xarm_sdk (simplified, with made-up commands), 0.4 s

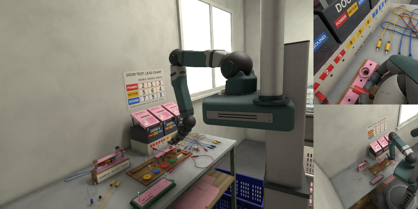R 483 -120 76, 66 40 -64, 9 -88 -46, 0, tips 18 36 106, 19 56 108, 6 45 62. Camera -76 733 527, 58 -79 -18, -81 -57 -10
arm.set_servo_cartesian([482.8, -120.1, 75.9, -144.3, -38.4, -18.2])
arm.set_gripper_position(0)
arm.move_thumb(17.8, 36.0, 105.6)
arm.move_index(18.5, 56.3, 108.0)
arm.move_middle(6.4, 45.1, 62.5)

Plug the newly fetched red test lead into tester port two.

arm.set_servo_cartesian([540.2, -123.8, 56.5, -134.9, -31.6, -32.9])
arm.move_thumb(20.7, 55.2, 94.0)
arm.move_index(22.5, 38.3, 95.4)
arm.move_middle(6.5, 45.1, 62.2)
